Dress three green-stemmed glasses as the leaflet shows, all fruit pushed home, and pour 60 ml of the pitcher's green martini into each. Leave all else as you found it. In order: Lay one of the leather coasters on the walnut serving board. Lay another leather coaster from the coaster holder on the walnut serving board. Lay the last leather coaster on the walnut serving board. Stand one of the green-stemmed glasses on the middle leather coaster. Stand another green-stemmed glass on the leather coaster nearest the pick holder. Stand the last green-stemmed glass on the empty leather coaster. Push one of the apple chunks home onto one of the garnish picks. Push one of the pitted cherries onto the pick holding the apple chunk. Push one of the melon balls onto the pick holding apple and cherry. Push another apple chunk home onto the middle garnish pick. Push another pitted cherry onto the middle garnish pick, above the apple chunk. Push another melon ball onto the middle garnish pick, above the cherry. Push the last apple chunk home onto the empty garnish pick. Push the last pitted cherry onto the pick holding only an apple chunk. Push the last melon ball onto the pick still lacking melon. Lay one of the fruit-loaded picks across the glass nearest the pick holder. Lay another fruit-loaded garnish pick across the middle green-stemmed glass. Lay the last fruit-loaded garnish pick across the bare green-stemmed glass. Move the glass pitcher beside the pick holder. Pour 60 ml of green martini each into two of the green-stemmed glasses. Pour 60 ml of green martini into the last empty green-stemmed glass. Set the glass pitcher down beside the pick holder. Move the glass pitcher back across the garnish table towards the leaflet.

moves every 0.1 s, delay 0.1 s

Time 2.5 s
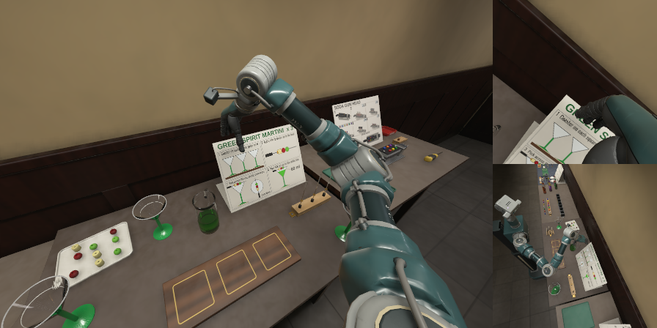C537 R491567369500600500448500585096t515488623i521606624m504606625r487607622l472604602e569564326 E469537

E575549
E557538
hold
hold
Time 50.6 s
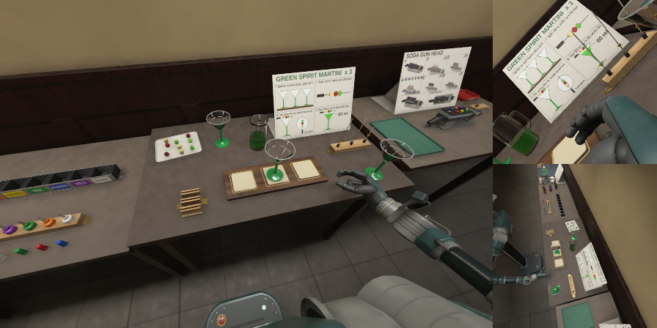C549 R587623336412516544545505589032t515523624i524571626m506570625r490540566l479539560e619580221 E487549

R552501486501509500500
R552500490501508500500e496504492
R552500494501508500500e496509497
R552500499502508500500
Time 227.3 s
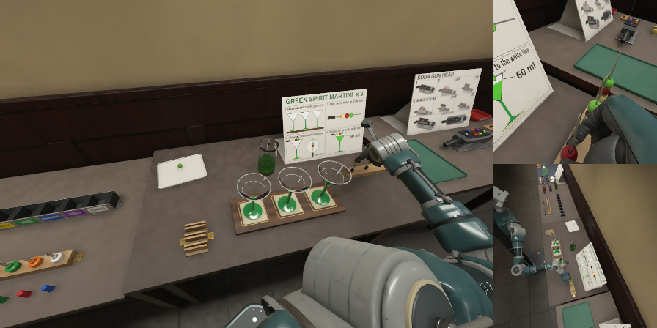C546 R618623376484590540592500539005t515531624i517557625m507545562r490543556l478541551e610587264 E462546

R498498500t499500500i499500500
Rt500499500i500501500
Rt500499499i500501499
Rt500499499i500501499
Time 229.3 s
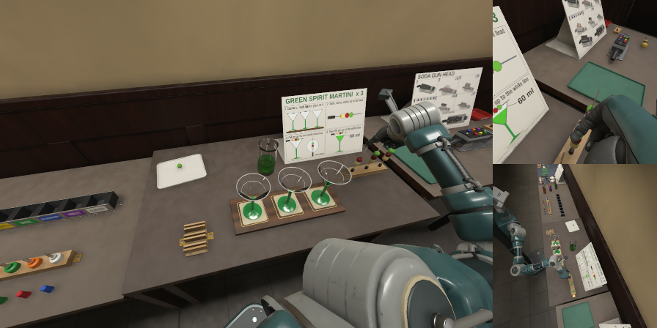C546 R617596373484591539592500539018t515524624i515570625m506543574r490540566l479539559e612581265 E462546

R455478502500497500500e500492516
R447489503500497500500e499492518
R444494503500497500500e498492520
R442497503500497500500e497490523
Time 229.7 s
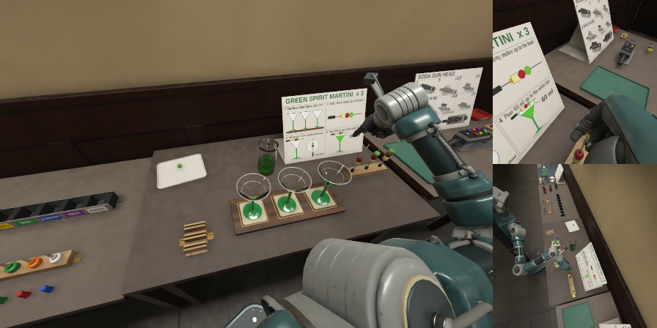C546 R598588373482591538591500542018t515523624i515570625m506543574r490540566l479539559e612578271 E462546

R441498503500497500500e496488525
R441499503499497500500e495486528
R441499503499497501500e493484531
R441499503500497501500
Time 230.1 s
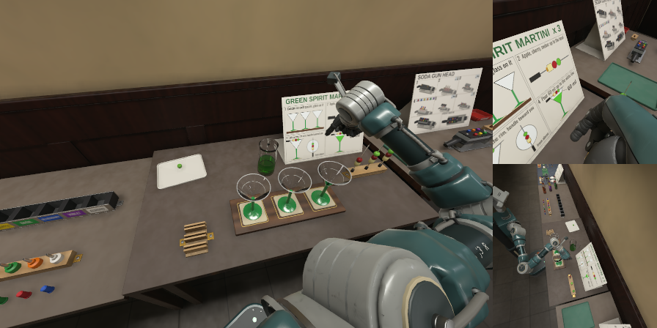C546 R575587374481591538589500546018t515523624i515570625m506543574r490540566l479539559e610573281 E462546

R441499503500497500500
R441499502500496500500
R441499502
R441499502500497501500
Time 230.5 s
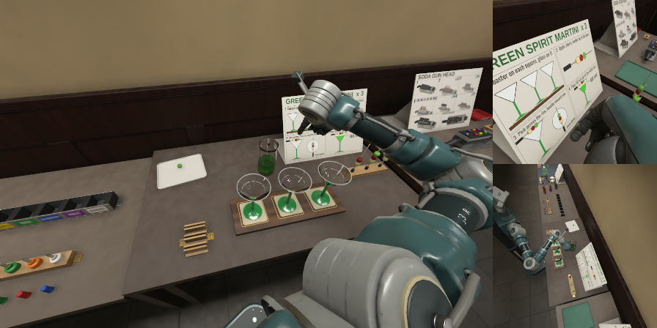C546 R551587376479591537587500550018t515523624i515570625m506543574r490540566l479539559e605564296 E462546

R441500502500497500500
R442501502500496500500
R442502502
R443504502500497501500e460473533
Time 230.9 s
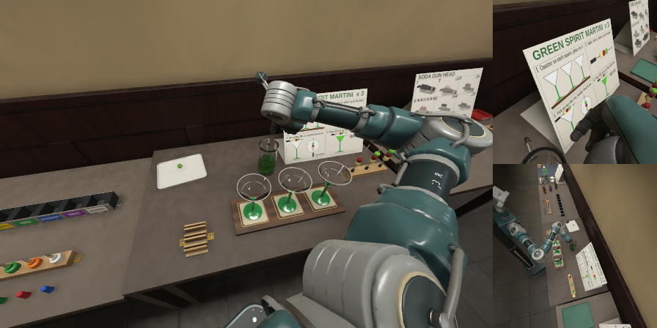C546 R527588377478591536585500553018t515523624i515570625m506543574r490540566l479539559e594551312 E462546

R443506501500497500500
R445508501500497500500
R445512501499497500500
R446515502500496501500
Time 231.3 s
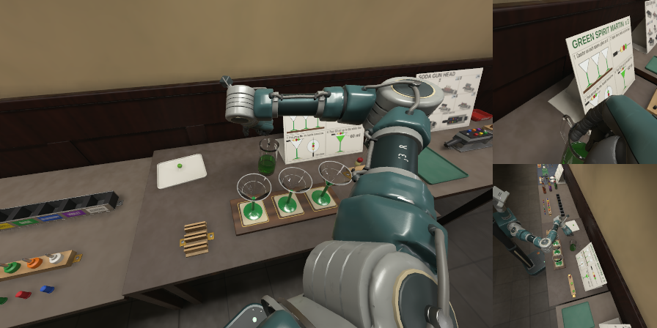C546 R504591378477591535583500556018t515523624i515570625m506543574r490540566l479539559e576541326 E462546

R446518501500496501500e452494519
R447520501500497501500e449498517
R448522501500497500500e450500514
R448524501500497500500
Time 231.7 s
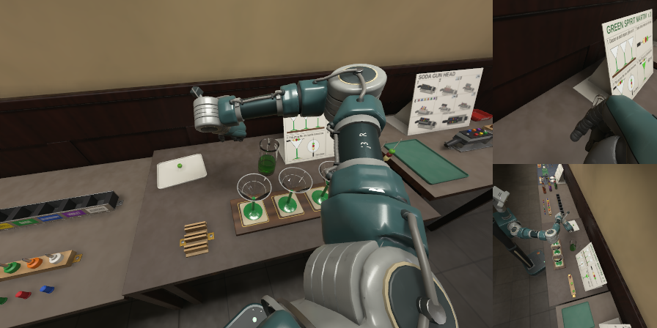C546 R482599379475591533580500560018t515523624i515570625m506543574r490540566l479539559e555538334 E462546

R448525501501497500500
R449526501501497501500
R449526501500497501500
R449526502500497500500e449516499
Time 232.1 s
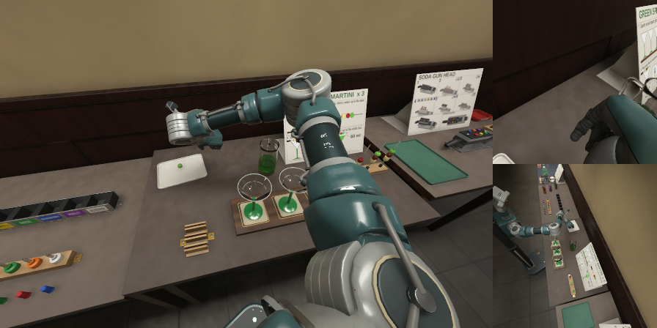C546 R461610380473591533578500563018t515523624i515570625m506543574r490540566l479539559e534541338 E462546

R448525501500497500500e448515495
R449525501501497500500
R452524501501497500500
R457521501501497501500
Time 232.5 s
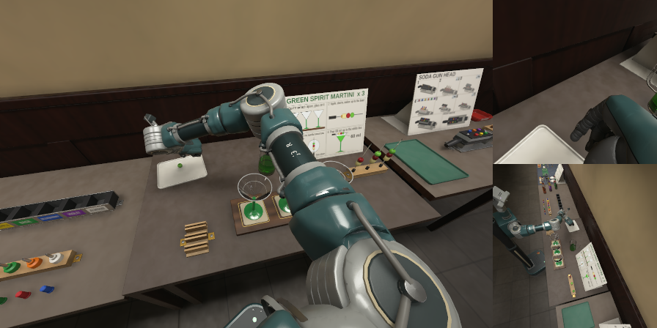C546 R440621381473591531575500566018t515523624i515570625m506543574r490540566l479539559e513548336 E462546

R467516501
R484508500
hold
hold
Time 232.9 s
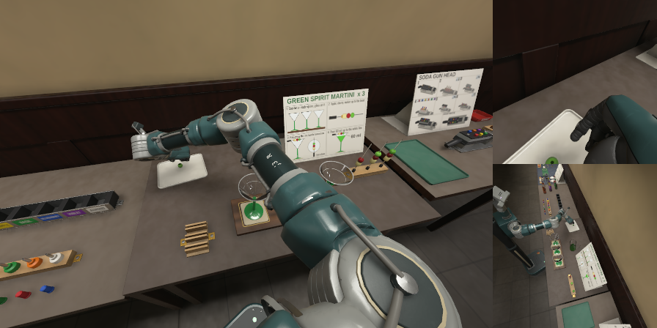C546 R429627381471591531574500567018t515523624i515570625m506543574r490540566l479539559e500555332 E462546

hold
R499499499
R499500499
R498509501
